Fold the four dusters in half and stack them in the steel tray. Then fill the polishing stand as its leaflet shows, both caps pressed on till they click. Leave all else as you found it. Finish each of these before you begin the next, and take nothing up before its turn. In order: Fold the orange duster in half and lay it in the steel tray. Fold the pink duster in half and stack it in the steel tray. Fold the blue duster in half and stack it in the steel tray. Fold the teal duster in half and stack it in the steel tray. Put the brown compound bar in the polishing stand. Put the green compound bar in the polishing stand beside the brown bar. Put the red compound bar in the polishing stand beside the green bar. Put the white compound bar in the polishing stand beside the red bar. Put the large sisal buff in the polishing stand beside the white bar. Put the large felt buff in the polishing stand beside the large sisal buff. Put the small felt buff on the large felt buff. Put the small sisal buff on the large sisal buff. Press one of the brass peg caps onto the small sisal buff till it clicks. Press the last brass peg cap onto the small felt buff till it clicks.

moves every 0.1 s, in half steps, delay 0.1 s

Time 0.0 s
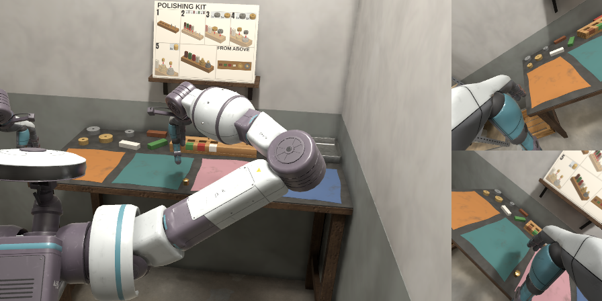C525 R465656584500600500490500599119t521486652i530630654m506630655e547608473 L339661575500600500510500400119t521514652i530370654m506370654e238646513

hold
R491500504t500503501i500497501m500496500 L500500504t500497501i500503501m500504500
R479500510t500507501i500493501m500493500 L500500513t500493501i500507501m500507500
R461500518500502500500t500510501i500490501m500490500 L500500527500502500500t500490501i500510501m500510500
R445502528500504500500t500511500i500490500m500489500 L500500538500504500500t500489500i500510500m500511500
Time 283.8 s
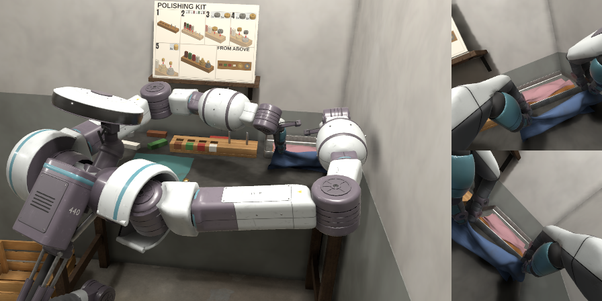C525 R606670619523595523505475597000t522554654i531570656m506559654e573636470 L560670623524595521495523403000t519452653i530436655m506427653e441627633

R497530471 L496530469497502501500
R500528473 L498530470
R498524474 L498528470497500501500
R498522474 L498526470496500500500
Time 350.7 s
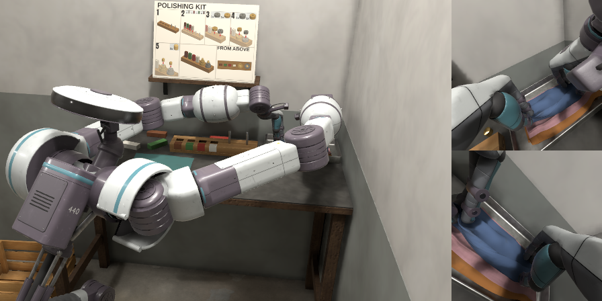C525 R607686665520598494512503599032t521531653i530584654m506584655e565627533 L563678664523597499473505404000t520454655i532437655m505437654e428646645

Ri500495500
Rt500506500i500493500m500494500
Rt500505500i500493500m500494500
Rt500505500i500494500m500494500
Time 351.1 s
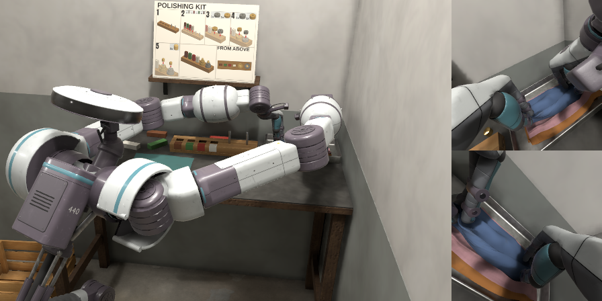C525 R607686665520598494512503599018t522539654i529578655m506576655e565627533 L563678664523597499473505404000t520454655i532437655m505437654e428646645

Rt500505500i500493500m500494500
Rt500505500i500493500m500494500
Rt500505500i500493500m500494500
Rt500505499i500492499m500494499
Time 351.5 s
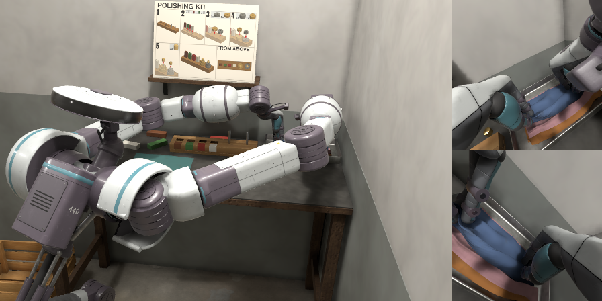C525 R607686665520598494512503599004t522545654i529570655m506569655e565627533 L563678664523597499473505404000t520454655i532437655m505437654e428646645

Rt500505500i500492499m500494500
Rt500505500m500494500
Rm500496500
Rt500507499i500496499
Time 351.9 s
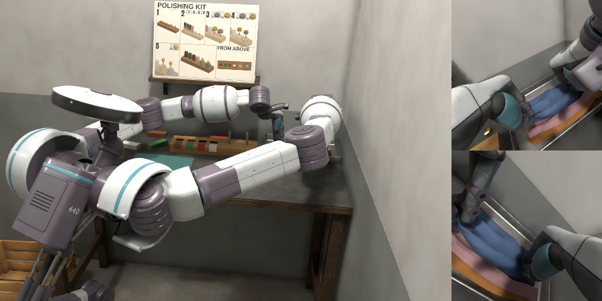C525 R607686665520598494512503599000t522549654i530564655m506562655e565627533 L563678664523597499473505404000t520454655i532437655m505437654e428646645

Rt500508498i500493498m500498499
Rt501515495i500488496m500495498
Rt502522491i499483493m500493496
Rt503524490i498483493m501493496
Rt503523491i498484493
hold
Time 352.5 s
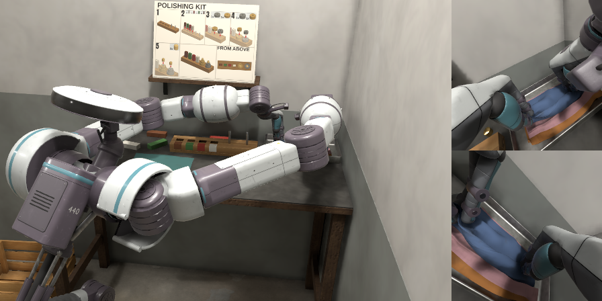C525 R607686665520598494512503599000t520551653i530563655m506559654e565627533 L563678664523597499473505404000t520454655i532437655m505437654e428646645

hold
hold
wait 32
R500496500t503521492i497485494m500495497 L500496500
R503492499t502511495i498494497m499504499 L501492503503500499500
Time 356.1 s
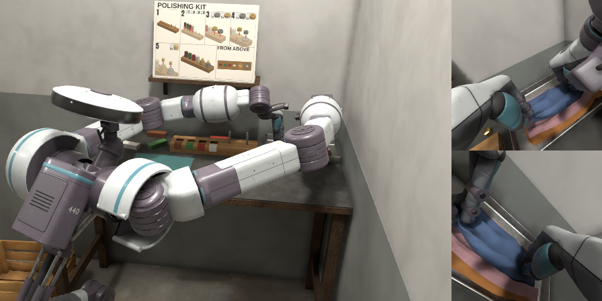C525 R607686665520598494512503599000t521552653i531562655m507559654e565627533 L563678664523597499473505404000t520454655i532437655m505437654e428646645

R503488499t501489500i500513501m499523504 L502486505504498497500
R503484499502500501500t502480500i500526500m500526503 L502484505505496498500
R503480499t501476501i500525501m500525501 L502480505505496498500e506482496
R505478498503500499500i500519499m500514498 L504478506505496498500e505480496
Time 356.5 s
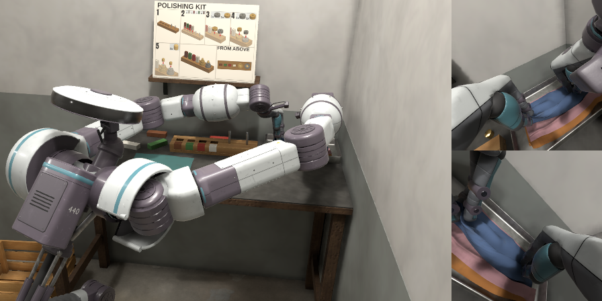C525 R607684665520598495512503599010t522544653i530572656m505577657e564626533 L563675665524597501474508404000t520454655i532437655m505437654e428644645

R505478498503500499500t499490500 L503476508505496498500
R504478497503500499500i500503499 L503476508507496499500
R504482497503500499500 L503478508507496499500
R505482498504500500500 L503478508
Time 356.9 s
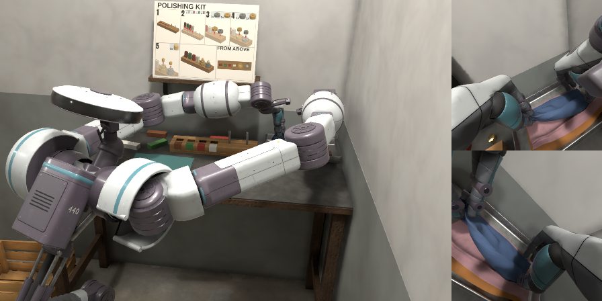C525 R608679664521598496512501599044t521526654i530590655m506591655e565624532 L564670667525597506477512403000t520454655i532437655m505437654e429641644

R505484498 L503478508505496498500t504472490
R504484497504498500500 L503476508505496498500
R505484496 L505476507505496498500
R505484494503500499500 L505476507505496498500
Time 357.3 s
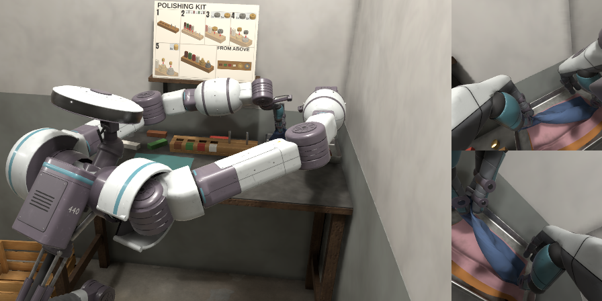C525 R609675664521598499511498599045t521525653i530591655m506591655e565624530 L564665669526596510480516403000t520453655i532437655m505437654e430638643

R503486495503500499500 L504480506504496500500
R503490495504500500500 L501482507504498500500
R504492497 L502486505504498500500e505486496
R503494499 L502492505503498499500e499488497
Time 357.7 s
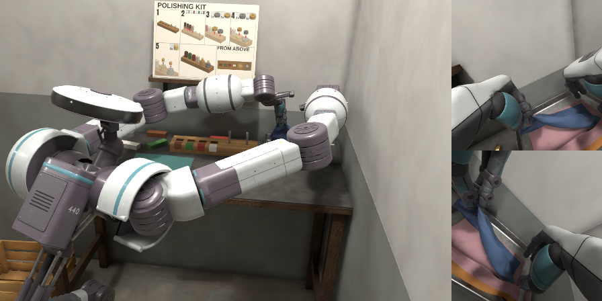C525 R610673663521598502511496599045t521525653i530591655m506591655e566623528 L565660671526596514482519403000t520453655i532437655m505437654e432636641

L501496503
hold
R500502500500498500500
hold
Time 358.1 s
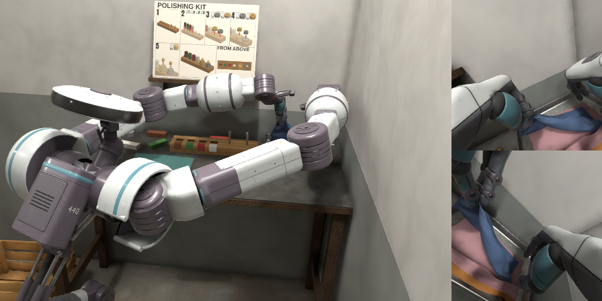C525 R610672663521598502511495599045t521525653i530591655m506591655e566623527 L565659672526595516483520404000t520453655i532437655m505437654e432634641

hold
hold
hold
R496500500t500498500i500503500m500502500
R490500502499500502500t500494500i500506500m500506500
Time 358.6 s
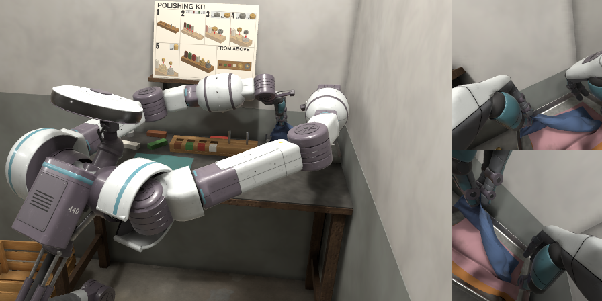C525 R610672663521598503510495599045t521525653i530591655m506591655e566623527 L565659672526595516483520404000t520453655i532437655m505437654e432634641

R485500503499498506500t500494500i500506500m500506500
R482500504499496506500
R480502503498496508500
R476502503498496508500
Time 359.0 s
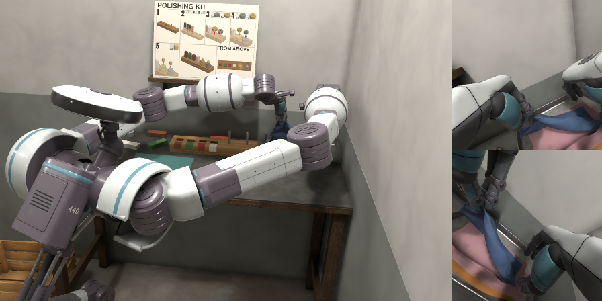C525 R607672664517598502509496600057t521520653i530597655m505597655e566623528 L565659672526595516483520404000t520453655i532437655m505437654e432634641

R478502504500496509500
R480504503500494509500
R484506501497496510500
R486508502497496510500
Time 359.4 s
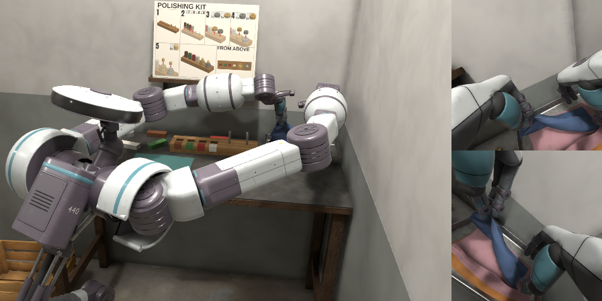C525 R602673664511599502505497600057t521519653i530597655m505597655e566624529 L565659672526595516483520404000t520453655i532437655m505437654e432634641

R485512503498496508500
R487518503499498506500
R493522501497498505500
R497524501497498505500
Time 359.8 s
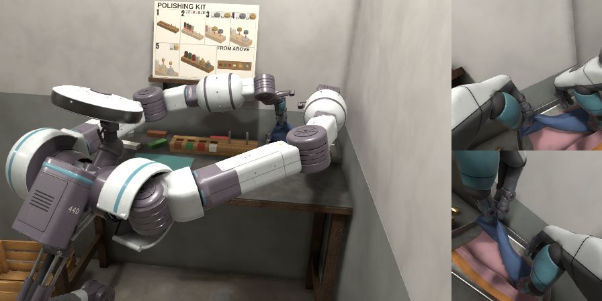C525 R599676665505600501503499600057t521519653i530597655m505597655e566626530 L565659672526595516483520404000t520453655i532437655m505437654e432634641

R497526501498500504500
R500524500
R500520500498500499500
R500518500e503516504
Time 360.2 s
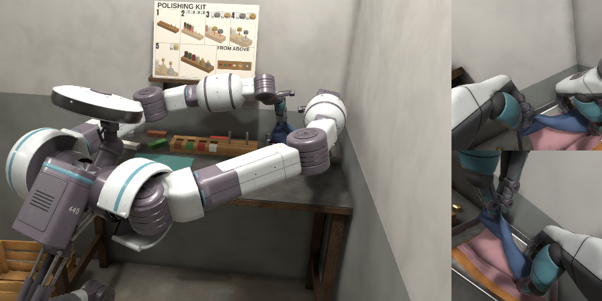C525 R598681665503600499503501600057t521519653i530597655m505597655e566628531 L565659672526595516483520404000t520453655i532437655m505437654e432634641

R500516500e503510504
R501512498e503506499
R500502500500500500500
hold
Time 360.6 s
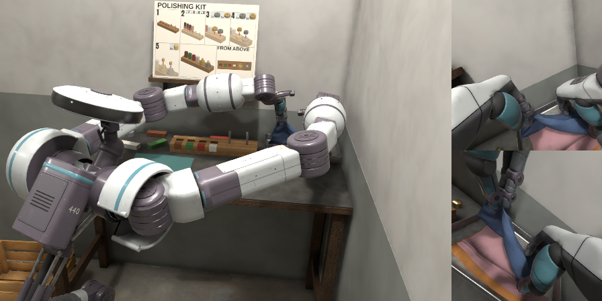C525 R598684665504600499503501600057t521519653i530597655m505597655e566630531 L566659672526595516483520404000t520453655i532437655m505437654e432634641

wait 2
Rt500504500i500498500m500498500
Rt500507500i500495500m500495500
Ri500495500m500495500
Rt500505500i500495500m500495500
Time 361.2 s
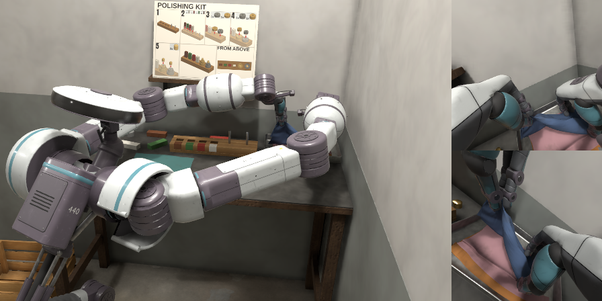C525 R598684665504600498503501600053t521522653i530595655m506595655e566631531 L565659672526595516483520404000t520453655i532437655m505437654e432634641

Rt500504500i500495500m500494500
Rt500504500i500494500m500494500
Rt500504500i500494500m500494500
Rt500504500i500494500m500494500
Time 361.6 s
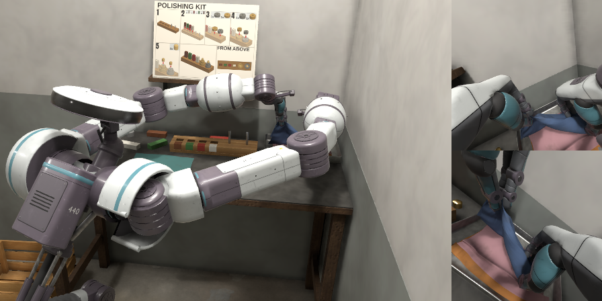C525 R598684665504600498503501600040t521528653i530588655m506588655e566631531 L565659672526595516483520404000t520453655i532437655m505437654e432634641

Rt500505500i500494500m500494500
Rt500505500i500494500m500494500
Rt500505500i500494500m500494500
Rt500505500i500494500m500494500
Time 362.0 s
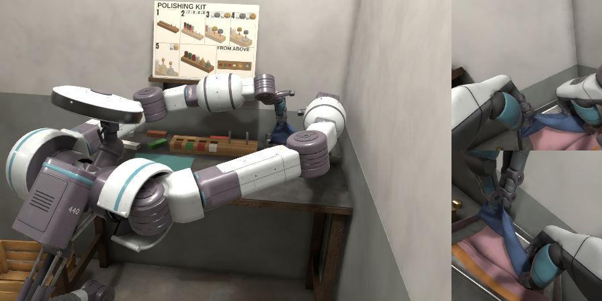C525 R598684665504600498503501600027t521533654i530581655m506581655e566631531 L565659672526595516483520404000t520453655i532437655m505437654e432634641

Rt500505500i500494500m500494500
Rt500506500i500494500m500494500
Rt500506500i500494500m500494500
Rt500506500i500494500m500494500
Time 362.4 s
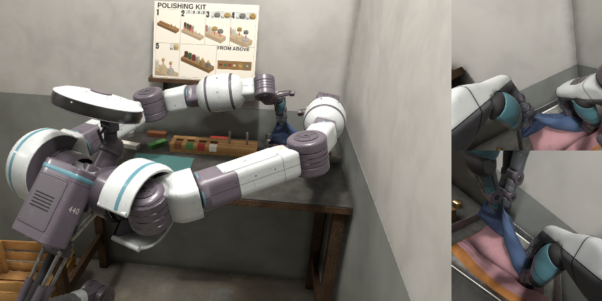C525 R598684665504600498503501600014t521539654i530574655m506574655e566631531 L565659672526595516483520404000t520453655i532437655m505437654e432634641

Rt500506500i500494500m500494500
Rt500506500i500493500m500494500
Rt500506499i500493499m500494499
Rt500506499i500493498m500494499
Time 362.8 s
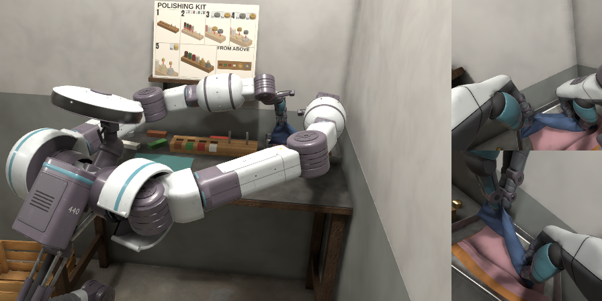C525 R598684665504600498503501600001t522546654i530567656m506566655e566631531 L565659672526595516483520404000t520453655i532437655m505437654e432634641

Rt500507499
Rt500507498i499493498m500499499
Rt502515495i499488496m501497498
Rt503523491i499481493m501494497
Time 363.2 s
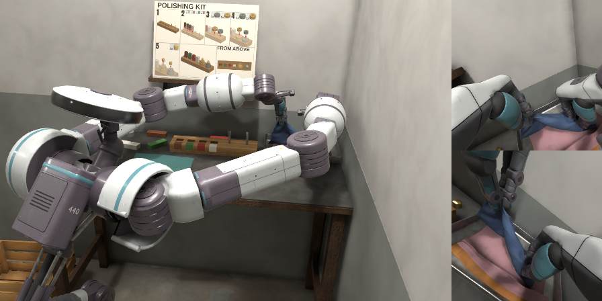C525 R598684665504600498503501600000t521547654i530566656m506561654e566631531 L565659672526595516483520404000t520453655i532437655m505437654e432634641

Rt503525491i499481492
hold
Rt504522492i496483493
hold
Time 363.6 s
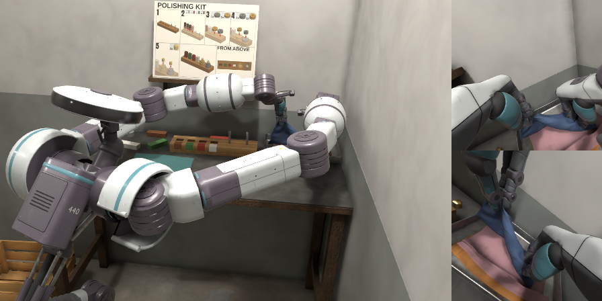C525 R598684665504600498503501600000t520550653i533564656m506558653e566630531 L565659672526595516483520404000t520453655i532437655m505437654e432634641

R500502500
hold
R501502498
hold
hold
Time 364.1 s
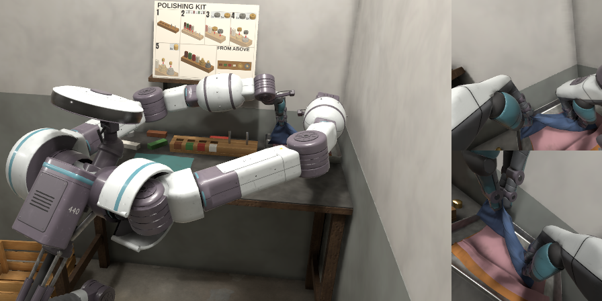C525 R598684665504600498503501600000t520550653i533565656m506558653e566631531 L565659672526595516483520404000t520453655i532437655m505437654e432634641

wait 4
R500502500
hold
hold
R501500498
hold
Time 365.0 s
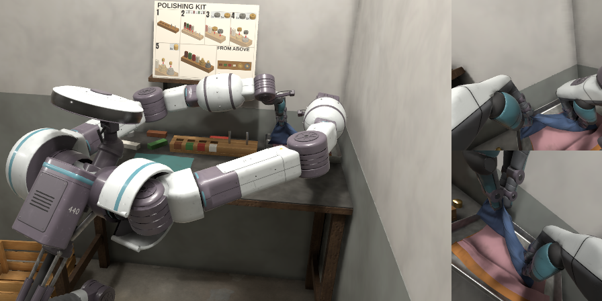C525 R598684664504600498503501600000t520550653i533565656m506558653e566631531 L565659672526595516483520404000t520453655i532437655m505437654e432634641

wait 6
R500498500
R500494500
R502488501503502499500
R503484499504502497500
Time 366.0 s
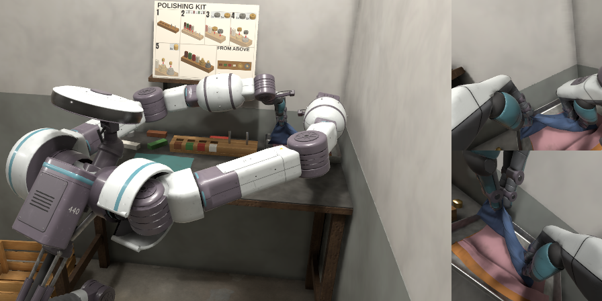C525 R599684664504600498503501600000t520550653i533565656m506558653e566630531 L565659672526595516483520404000t520453655i532437655m505437654e432634641

R504480500505502496500
R504478500506502496500
R503478499506502496500
R503480499
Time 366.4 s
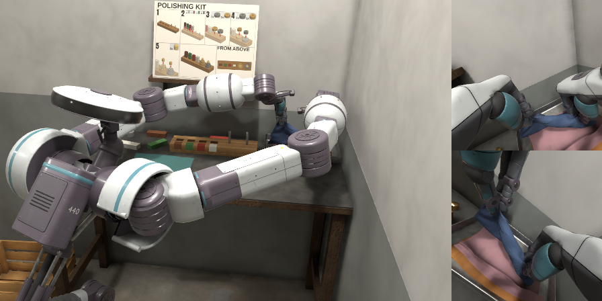C525 R600680664506600502504498600000t520550653i533565656m506558653e567629529 L565659672526595516483520404000t520453655i532437655m505437654e432634641

R504480500504502497500
R504484500504502497500
R503488499504500497500
R502492501503500499500
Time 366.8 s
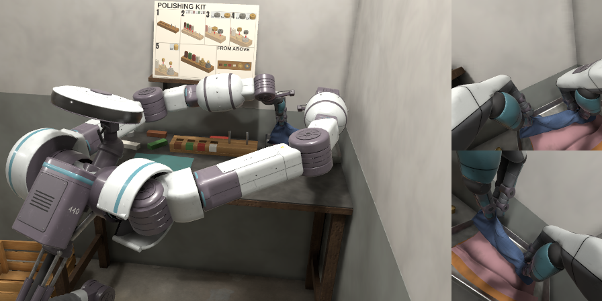C525 R600675665508600505506495600000t520550653i533565656m506558653e567627527 L565659672526595516483520404000t520453655i532437655m505437654e432634641

hold
hold
hold
hold
